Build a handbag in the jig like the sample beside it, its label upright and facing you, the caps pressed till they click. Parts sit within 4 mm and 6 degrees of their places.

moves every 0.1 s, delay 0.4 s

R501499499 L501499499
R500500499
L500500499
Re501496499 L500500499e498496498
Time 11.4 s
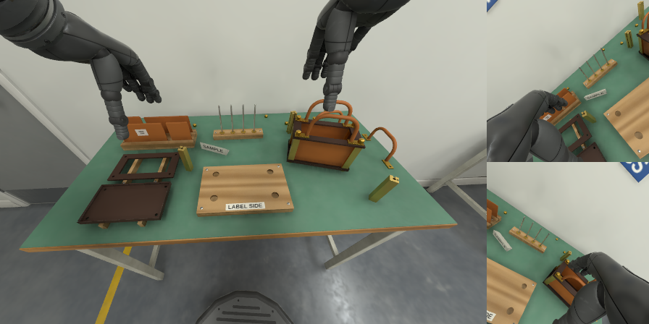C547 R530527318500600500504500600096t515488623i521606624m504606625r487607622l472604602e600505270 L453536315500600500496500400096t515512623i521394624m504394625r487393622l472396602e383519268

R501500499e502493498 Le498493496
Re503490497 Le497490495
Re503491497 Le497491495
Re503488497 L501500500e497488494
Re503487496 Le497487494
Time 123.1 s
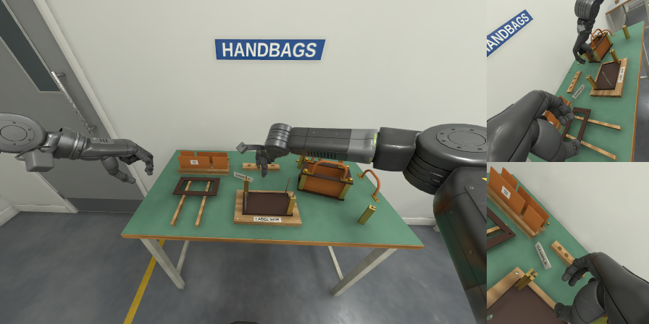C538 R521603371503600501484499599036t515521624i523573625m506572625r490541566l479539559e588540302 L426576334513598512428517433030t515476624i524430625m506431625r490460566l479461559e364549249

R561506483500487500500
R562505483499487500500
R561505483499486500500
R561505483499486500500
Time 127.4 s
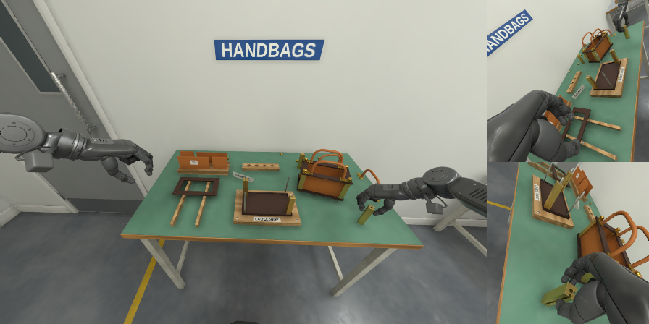C538 R619630345500600500420500560024t515528624i523567625m506566625r490541566l479539559e631561261 L426576334513598512428517433030t515476624i524430625m506431625r490460566l479461559e364549249

Rt500502500i500499500m500499500
Rt501508498i500499499m500497499
Rt501513497i499497499m500495498r500500497l500500498
Rt501515495i499494498m500493497l501500497
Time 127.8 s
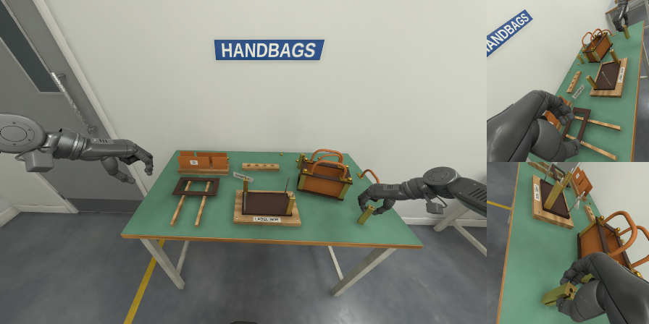C538 R619630345500600500420500560018t515530625i524562626m506562626r490541566l479539559e631561261 L426576334513598512428517433030t515476624i524430625m506431625r490460566l479461559e364549249

Rt501513496r500500497
Rt501513496i499493498m499492497r499500497l501501497
hold
Rr500500497l500500498
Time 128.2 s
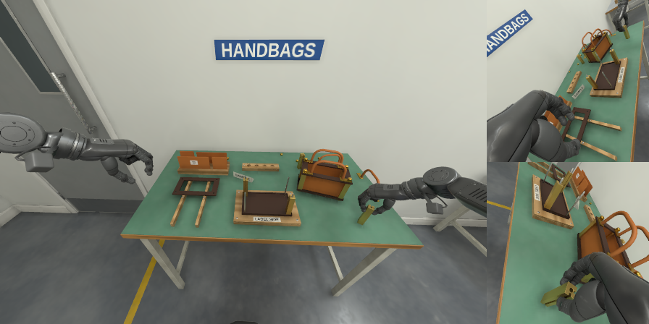C538 R619630345500600500420500560016t515531625i524562626m506562626r490541564l479539558e631561261 L426576334513598512428517433030t515476624i524430625m506431625r490460566l479461559e363549249

Rr500501497l500500498
hold
R499492500
R499479500r500501498l500501498
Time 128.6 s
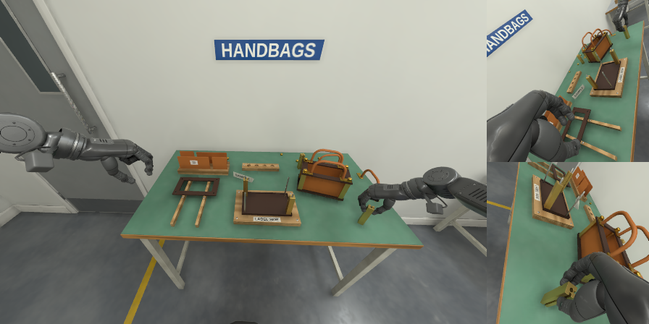C538 R619630345500600500420500560015t515532624i523562625m506561625r490541560l479540554e631561261 L426576334513598512428517433030t515476624i524430625m506431625r490460566l479461559e363549249

R494464501
R483453501500498500500
R467454501500495500500
R454462503500493500500e498486505
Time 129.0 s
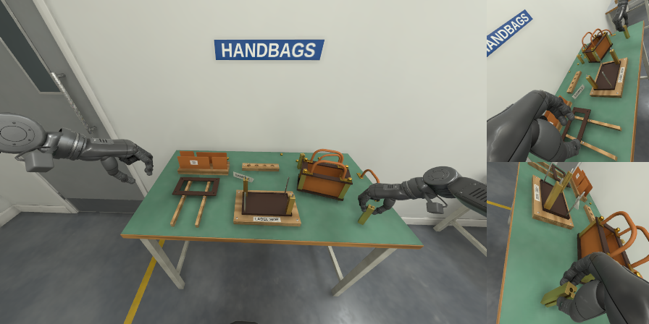C538 R619628345500600500420500560015t515532624i523562625m506561626r490542558l479540552e631560260 L426576334513598512428517433030t515476624i524430625m506431625r490460566l479461559e363549248

R445471504500492500500e496487510
R441475504500491500500e494488514
R441478504500491500500e492492518
R441476504500491501500e491491518
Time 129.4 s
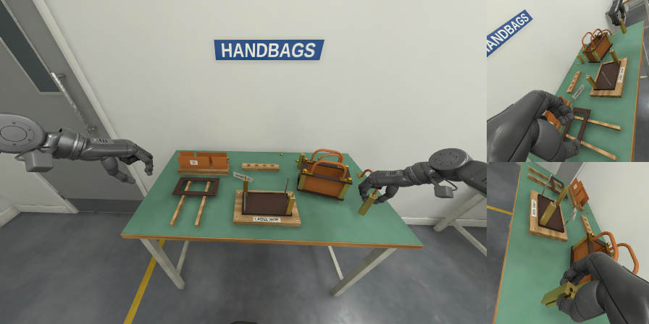C537 R611613346500600500418500557015t515532624i523562625m506561626r490542557l478541551e632556259 L426576334513598512428517433030t515476624i524430625m506431625r490460566l479461559e363549249

R440476504500492501500e488490522
R441478503500492501500e486489525
R441476504500491500500
R442478503500491500500
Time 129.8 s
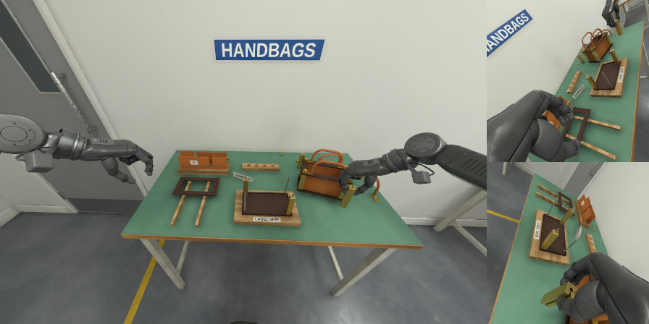C538 R590604347501600500412501547015t515532624i523562625m506561626r490542557l478541551e630552263 L426576334513598512428517433030t515476624i524430625m506431625r490460566l479461559e364549249

R441476504500491500500
R442477503500492501500e476487528
R442477504500492501500e471485531
R441477503500492501500e469486530
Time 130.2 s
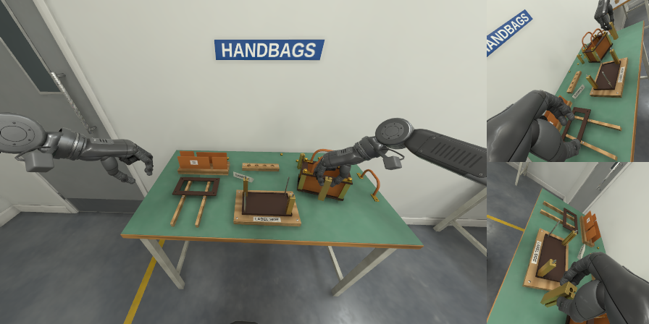C538 R567596349500600500407501536015t515532624i523562625m506561626r490542557l478541551e625548272 L426576334513599512428517433030t515476624i524430625m506431625r490460566l479461559e364549249

R441477503500491500500e465486530
R442477503500491500500e464487527
R442477504501491500500e460488527
R442476503501492501500e457488526
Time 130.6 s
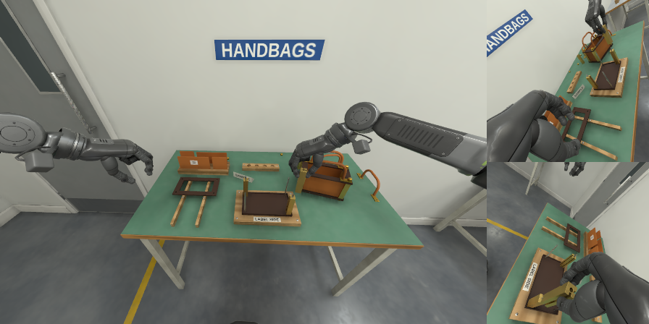C538 R545587350500600499403500526015t515532624i523562625m506561626r490542557l478541551e615543283 L426576334513598512428517433030t515476624i524430625m506431625r490460566l479461559e364549249

R442482503500492501500e454489524
R443489503500491500500
R454509502500492500500
R471531501
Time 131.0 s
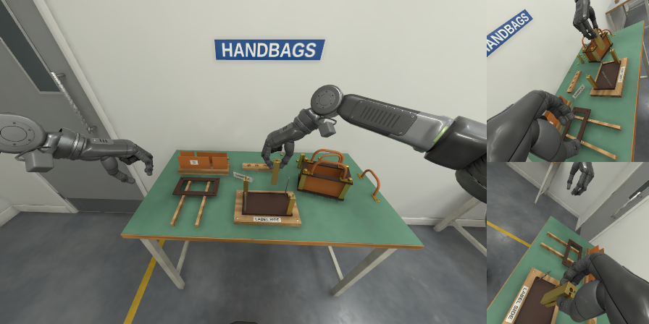C538 R520578352500600500401500513015t515532624i523562625m506561626r490542557l478541551e597537296 L426576334513598511428517433030t515476624i524430625m506431625r490460566l479461559e364549248

R489544500
R499540499e503518502
R502525499
hold
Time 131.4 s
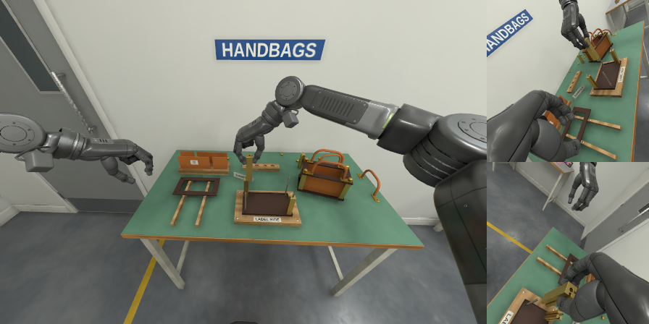C538 R502580353500600499400501503015t515532624i523562625m506561626r490542557l478541551e583538304 L426576334513598511428517433030t515476624i524430625m506431625r490460566l479461559e365549248

hold
hold
R501499499
R502499499
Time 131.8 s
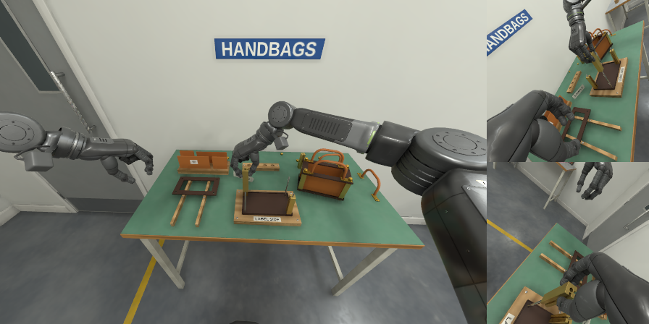C538 R501592353500600499400500504015t516532624i523562625m506561626r490542557l478541551e583543304 L426576334513599511428517433030t515476624i524430625m506431625r490460566l479461559e364549248

hold
R503498498
R503499498
hold
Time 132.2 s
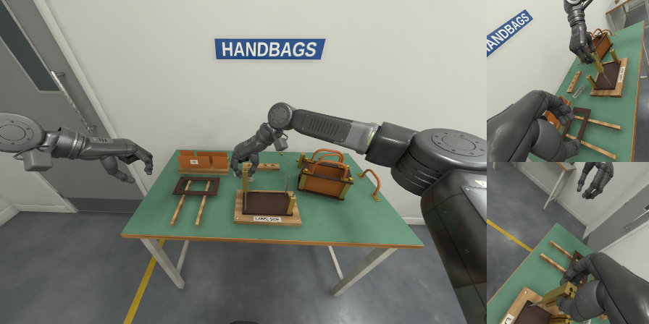C538 R501592353500600500400500504015t515532624i523562625m506561626r490542557l478541551e583543304 L426576334513598512428517433030t515476624i524430625m506431625r490460566l479461559e364549248

R502499499
hold
hold
R501500499500499501500
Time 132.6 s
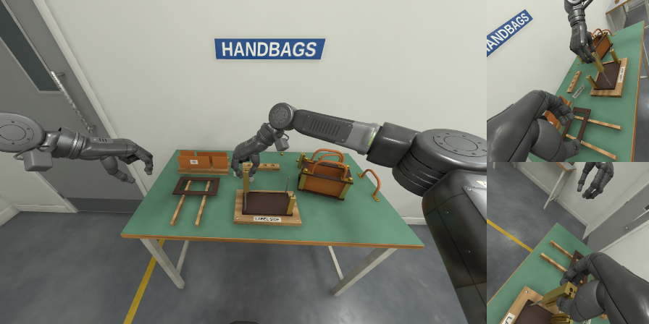C538 R501592353500600500400500504015t515532624i523562625m506561626r490542557l478541551e584543304 L426576334513598512428517433030t515476624i524430625m506431625r490460566l479461559e364549248

R500501498500498502500
R500503498499498502500
R500505498
R501506499
R501506499
hold
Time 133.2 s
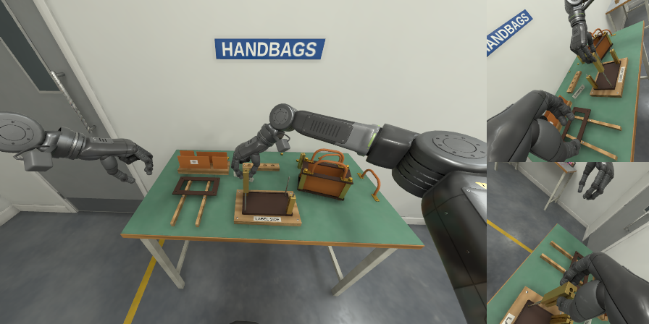C538 R501592353499600499400499502015t515532624i523562625m506561626r490542557l478541551e584544304 L426576334513598512428517433030t515476624i524430625m506431625r490460566l479461559e364549248

hold
hold
Rt500513497i499493498r500501499l500501500
hold
